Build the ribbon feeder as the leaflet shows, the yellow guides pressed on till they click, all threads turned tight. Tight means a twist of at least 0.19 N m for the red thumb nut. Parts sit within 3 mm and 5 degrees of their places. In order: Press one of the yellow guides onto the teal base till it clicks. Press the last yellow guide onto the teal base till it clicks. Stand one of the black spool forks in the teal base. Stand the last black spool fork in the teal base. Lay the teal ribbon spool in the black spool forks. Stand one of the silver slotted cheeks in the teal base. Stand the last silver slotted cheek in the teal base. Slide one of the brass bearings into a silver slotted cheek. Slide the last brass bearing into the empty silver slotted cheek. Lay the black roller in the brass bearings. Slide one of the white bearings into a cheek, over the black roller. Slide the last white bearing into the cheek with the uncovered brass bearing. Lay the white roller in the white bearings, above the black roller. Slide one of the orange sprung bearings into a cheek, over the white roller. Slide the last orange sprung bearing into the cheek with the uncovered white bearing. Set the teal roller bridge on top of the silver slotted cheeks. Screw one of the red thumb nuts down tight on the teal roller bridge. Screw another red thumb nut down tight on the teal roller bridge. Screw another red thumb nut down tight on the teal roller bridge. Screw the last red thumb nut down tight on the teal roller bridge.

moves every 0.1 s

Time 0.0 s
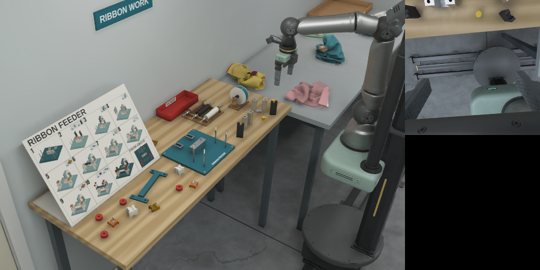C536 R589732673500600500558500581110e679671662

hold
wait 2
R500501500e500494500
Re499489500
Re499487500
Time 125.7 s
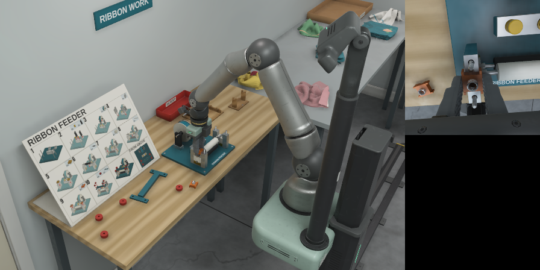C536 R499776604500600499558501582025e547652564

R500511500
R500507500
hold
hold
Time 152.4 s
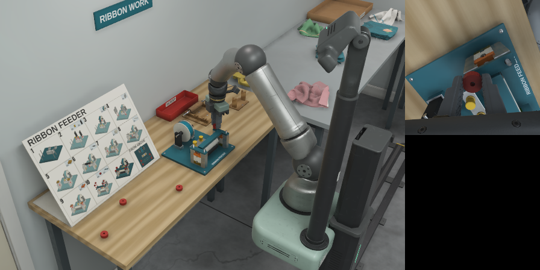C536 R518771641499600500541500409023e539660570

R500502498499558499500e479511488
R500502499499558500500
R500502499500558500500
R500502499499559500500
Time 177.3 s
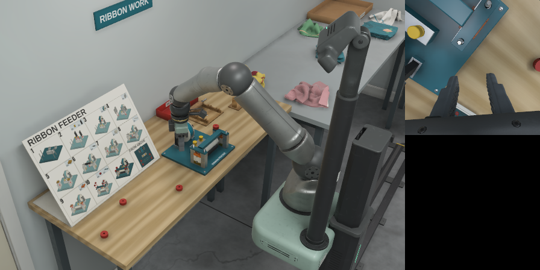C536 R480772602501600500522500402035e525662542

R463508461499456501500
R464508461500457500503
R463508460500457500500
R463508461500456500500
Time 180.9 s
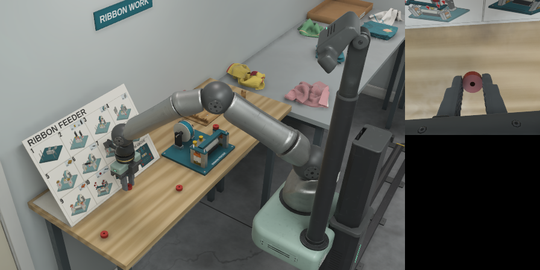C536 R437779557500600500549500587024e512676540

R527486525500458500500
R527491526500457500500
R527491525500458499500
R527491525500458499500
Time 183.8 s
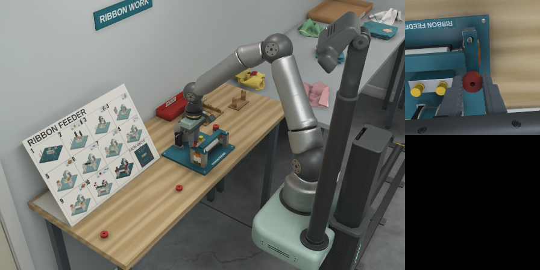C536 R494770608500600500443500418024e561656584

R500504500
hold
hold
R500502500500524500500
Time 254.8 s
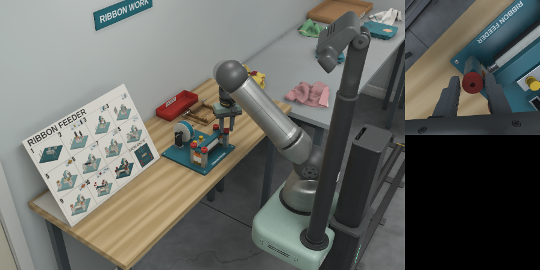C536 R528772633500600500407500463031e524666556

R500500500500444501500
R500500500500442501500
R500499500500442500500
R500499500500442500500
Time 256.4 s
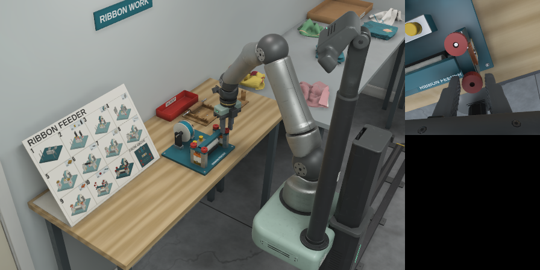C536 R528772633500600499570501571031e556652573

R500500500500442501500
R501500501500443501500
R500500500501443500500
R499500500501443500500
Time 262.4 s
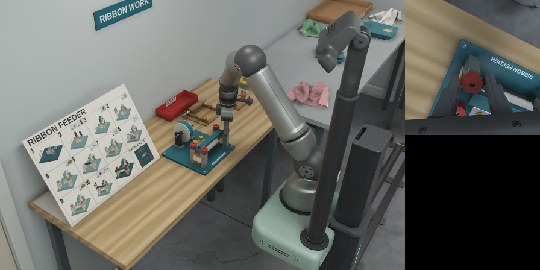C536 R528772633500600499491499400032e538657563

R500500500500442501500
R500500500500443500500
R500499500500443500500
R500499500500443501500
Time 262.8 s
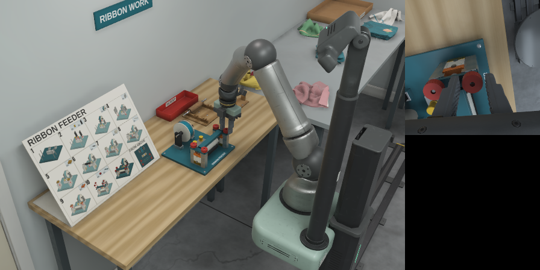C536 R528772633500600499572499430032e546654567

R500500501500443501500
R500500500500442500500
R500500500500442500500
R500500500500443501500
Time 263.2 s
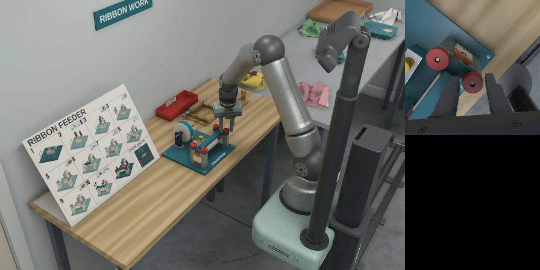C536 R528772633500600499597500523032e553652571

R500500500500443501500
R500500500500443500500
R500500500500443500500
R500500500500442501500
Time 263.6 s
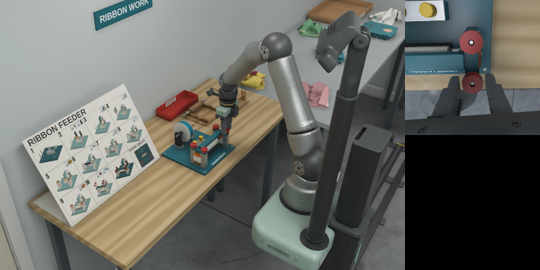C536 R528772633500600499543501590032e559652575

R501500500500443501500
R501500500501443501500
R500500500501442501500
R500500500500442500500
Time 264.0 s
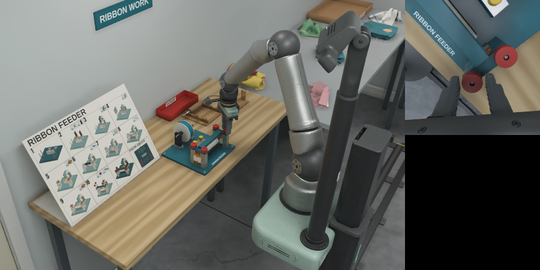C536 R528772633499600500457500590032e566651579

R500500500500443500500
R500500500500443500500e510502506
R500500499500443500500
R499501500500443501500
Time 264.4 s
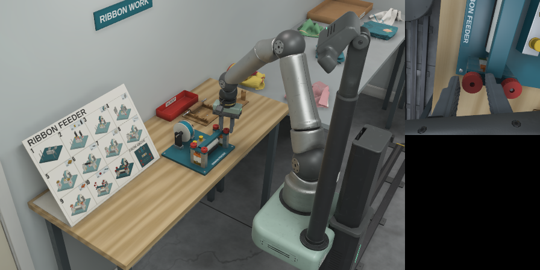C536 R528772633500600499406500534032e571652582

R500501500500442501500
R500500500500442501500
R500500500500447500497
R501500500500468500500
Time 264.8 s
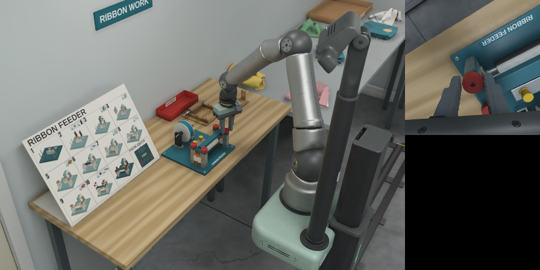C536 R528772633500600499416500446029e577654586

R500500500500489501489e507501503
hold
hold
hold
R500500500500501500493
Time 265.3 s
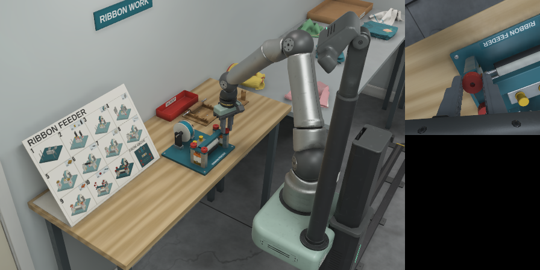C536 R528772633499600499419499442025e579654587

hold
hold
R500500500500525500500
R500500500500549499500
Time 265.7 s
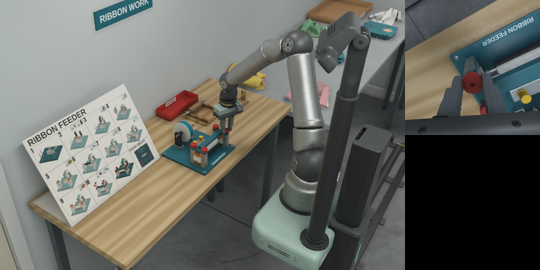C536 R528772633499600499410499456025e578654586

R500500500500557499500
R500500500500557499500
R500500500500557499500
R500500500500558499500
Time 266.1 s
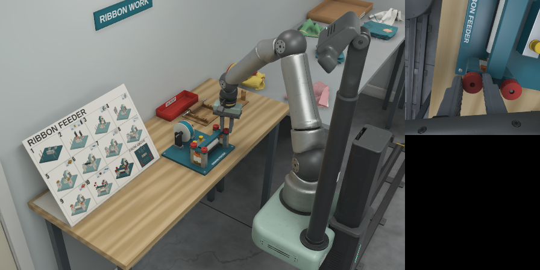C536 R528772633499600499409500541024e571652582

R500500500500558499500
R500500500499557499500
R500500500499557499500
R500500500500558499500
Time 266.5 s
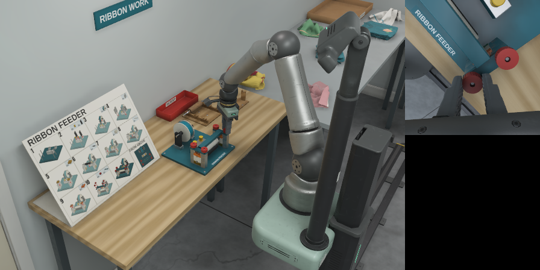C536 R528772633499600499475501597024e565652578

R500500500500558499500
R500500500499557500500
R500500500499557500500
R500500500499558500500
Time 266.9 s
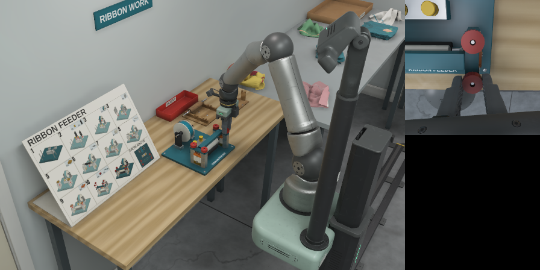C536 R528772633499600499560501580024e559652575

R500500500500557499500
R500500500500557499500
R500500500500558500500
R500500500500557500500
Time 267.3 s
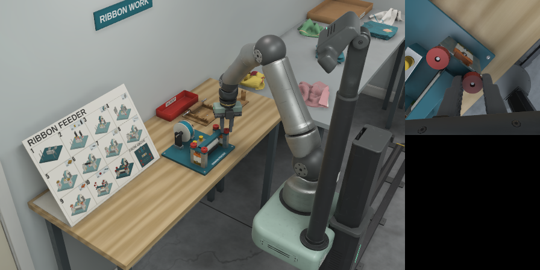C536 R528772633500600500600500504024e553653571

R500500500500557500500
R500500500499558500500
R500500500499558500500
R500500500500557499500
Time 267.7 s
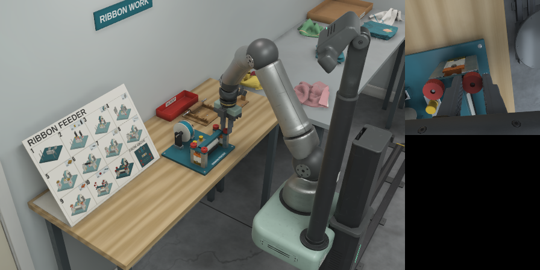C536 R528772633499600499566500424024e547654568

R500500500500557499500
R500500500500557499500
R500500500499558499500
R500500500499558499500
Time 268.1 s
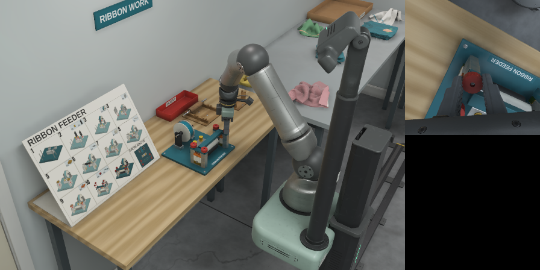C536 R528772633500600499483499402024e539657563

R500500500500557499500
R500500500500557500500e478512489
R500500500500558500500
R500500500500554499500
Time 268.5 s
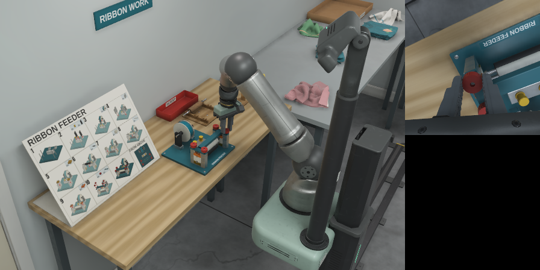C536 R528772633499600499413499452024e529662559

R500500500500533499500
R500500500500510500510
R500500500500501500508
hold
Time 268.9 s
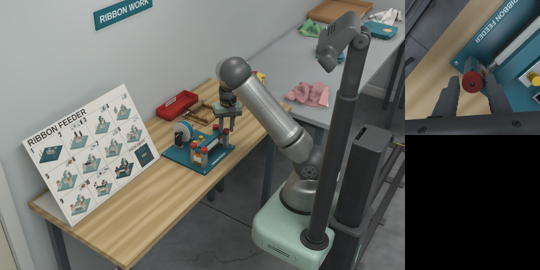C536 R528772633499600499402499479032e526664558

hold
R500500500500496500500
R500500500500476500500
R501500500500454500500
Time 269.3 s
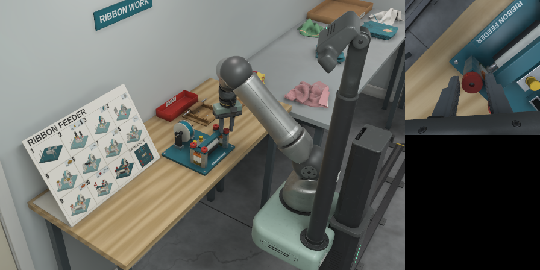C536 R528772633500600499407499464032e528663558

R501500500500445501500
R500500500500444501500
R500500500500443500500
R500500500501443500500
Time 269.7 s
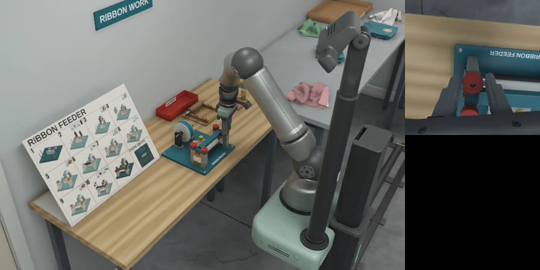C536 R528772633500600499467499405032e536658563

R500500500500444501500
R500499500500444501500
R500500501500443501500
R500500500500443500500
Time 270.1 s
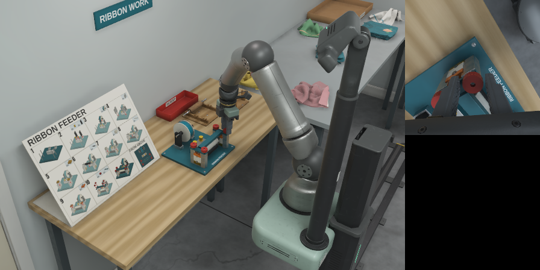C536 R528772633499600499552500415032e545655567

R500500500500444500500
R500500500500444501500
R500500500500444501500
R500500499500444500500
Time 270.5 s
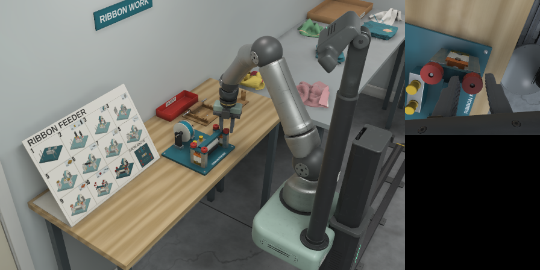C536 R528772633499600499597500474032e552653571

R500500499500444500500
R500500500500443501500
R500500500500443501500
R500500500501444500500
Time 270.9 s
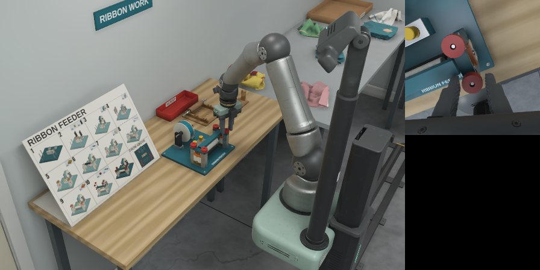C536 R528772633499600499575501566032e558652575

R500500500501444500500
R500500500500444500500
R500500500500444500500
R500500500500443501500
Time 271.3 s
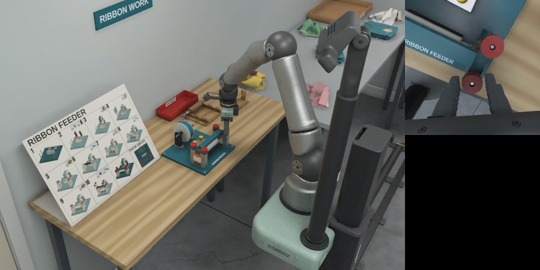C536 R528772633500600500509500600032e564652578

R500500500500443501500
R501500500500444500500
R500500500500444500500
R500500500500444500500
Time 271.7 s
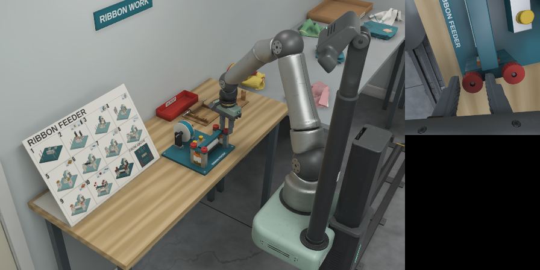C536 R528772633500600499422500562032e570652582

R500500500500443501500
R500500500500443501500
R500500500500444501500
R500500500500448500497
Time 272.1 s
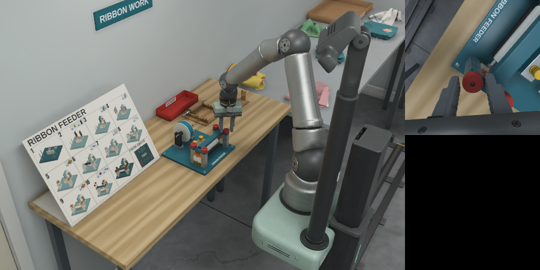C536 R528772633500600499402499479032e577654586

R500500500501468500500
R500500500500489501487
hold
R500500500500501500500
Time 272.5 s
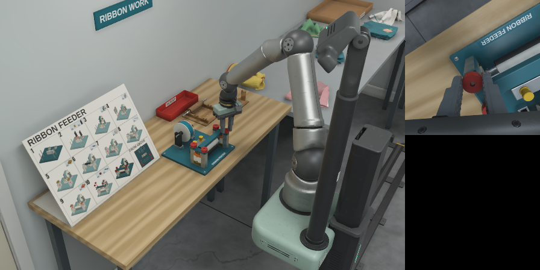C536 R528772633500600499412499452025e579654587

hold
R500500500500500500492
hold
hold
R500500500500524500500
